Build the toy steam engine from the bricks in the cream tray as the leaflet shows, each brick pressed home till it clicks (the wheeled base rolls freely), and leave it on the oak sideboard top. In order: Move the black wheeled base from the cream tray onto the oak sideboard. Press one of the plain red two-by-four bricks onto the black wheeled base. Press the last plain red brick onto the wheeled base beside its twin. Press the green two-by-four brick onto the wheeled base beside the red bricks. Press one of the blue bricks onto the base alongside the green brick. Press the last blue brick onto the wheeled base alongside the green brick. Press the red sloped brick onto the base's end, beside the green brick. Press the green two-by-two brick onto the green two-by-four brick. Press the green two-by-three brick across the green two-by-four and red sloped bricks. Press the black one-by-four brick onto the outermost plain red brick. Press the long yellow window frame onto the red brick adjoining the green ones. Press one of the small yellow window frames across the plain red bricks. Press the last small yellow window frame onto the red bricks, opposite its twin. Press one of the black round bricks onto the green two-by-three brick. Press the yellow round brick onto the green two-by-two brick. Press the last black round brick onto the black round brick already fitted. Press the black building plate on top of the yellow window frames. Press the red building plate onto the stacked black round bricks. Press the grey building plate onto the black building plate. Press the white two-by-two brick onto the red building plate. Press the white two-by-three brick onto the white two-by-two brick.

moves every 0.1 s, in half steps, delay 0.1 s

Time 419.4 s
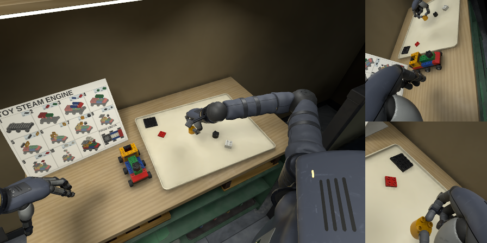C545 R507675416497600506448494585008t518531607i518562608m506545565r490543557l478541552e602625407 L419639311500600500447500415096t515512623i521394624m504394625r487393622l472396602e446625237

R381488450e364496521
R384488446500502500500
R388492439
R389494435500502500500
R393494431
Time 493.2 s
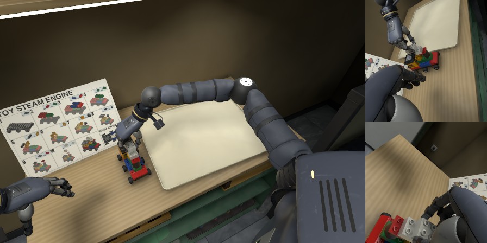C545 R454663382498600502412499453015t517525624i518565625m507545563r490543556l478542551e554613404 L419639311500600500447500415096t515512623i521394624m504394625r487393622l472396602e446625237

R500504498
hold
R500508500
R500514502
R502518502
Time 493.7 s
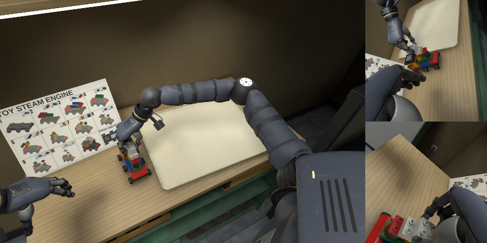C545 R454664381498600502412499453015t517525624i518565625m507545563r490543556l478542551e554614404 L419639311500600500447500415096t515512623i521394624m504394625r487393622l472396602e446625237

hold
hold
hold
hold
R500504500t502515496i501485495
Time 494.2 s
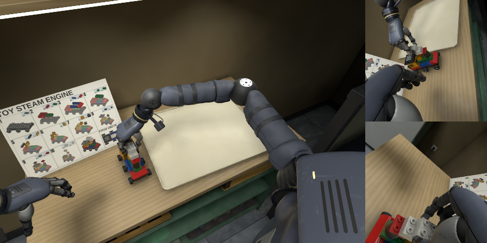C545 R454665381497600502412499453015t517525624i518565625m507545563r490543556l478542551e554614404 L419639311500600500447500415096t515512623i521394624m504394625r487393622l472396602e446625237

R500500500t500501500i500499500
R500498500t500499500i500501500
Rt500498500i500502500
Rt500497500i500503500
R500494502t500493500i500508500m500499503r500499502l500499501
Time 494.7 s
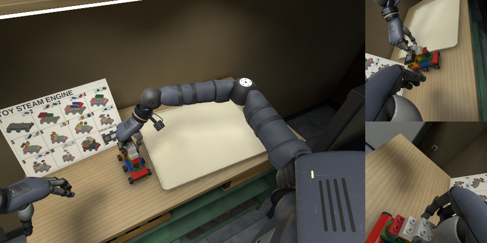C545 R454664381498600502412499453020t517522624i518569626m507545563r490543556l478542551e554614404 L419639311500600500447500415096t515512623i521394624m504394625r487393622l472396602e446625237

R508470503t499486500i499516500m500499507r500497503l501497503
R523446505t499480500i499522500m500498507r500499505l500498505e521474503
R560446515t499478500i498525499m500500506r500499503e558474513
R598458528t500479499i499518499m500500504r500500502l500500502
R619470534t500486498i499512497m500501503r500500502l501500502
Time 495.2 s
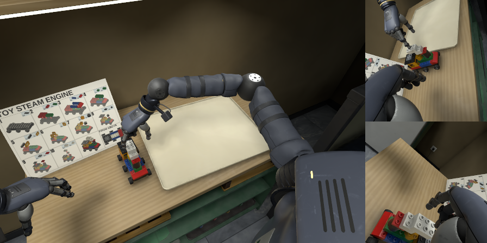C545 R467654385498600502411499454063t516494624i516600625m507543572r490541561l478539556e566610407 L419639311500600500447500415096t515512623i521394624m504394625r487393622l472396602e446624237

R621478533r500500502
R610488529m500500501r500500502
R598496524i500501500r500500502l500500502
R571502517r500500502
R544508511r500500502l500500502
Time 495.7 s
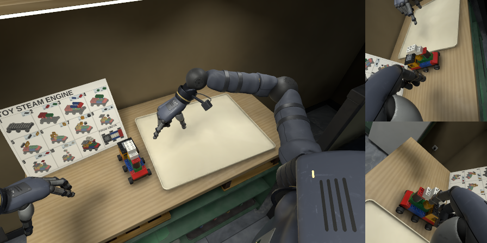C545 R494651392497600502411499454073t516487623i515606623m507544574r490541564l479539558e593616408 L419639311500600500447500415096t515512623i521394624m504394625r487393622l472396602e446624237

R519508506
Rr500499501
hold
hold
hold
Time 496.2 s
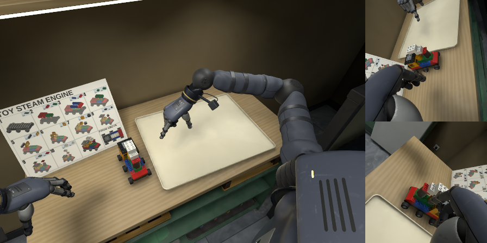C545 R496652392498600502412499453072t516487623i515605624m507544574r490540566l479539560e595616408 L419639311500600500447500415096t515512623i521394624m504394625r487393622l472396602e446624237

hold
hold
hold
hold
hold
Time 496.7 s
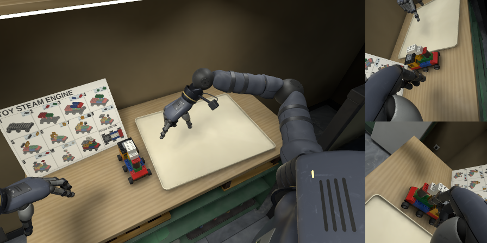C545 R496652392498600502412499453072t516487623i515605624m507544574r490540566l479539560e595616408 L419639311500600500447500415096t515512623i521394624m504394625r487393622l472396602e446624237

hold
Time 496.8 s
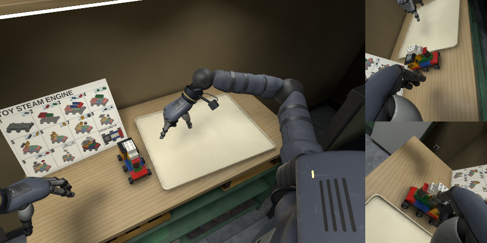C545 R496652392498600502412499453072t516487623i515605624m507544574r490540566l479539560e595616408 L419639311500600500447500415096t515512623i521394624m504394625r487393622l472396602e446624237

hold
hold
hold
hold
hold
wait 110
done
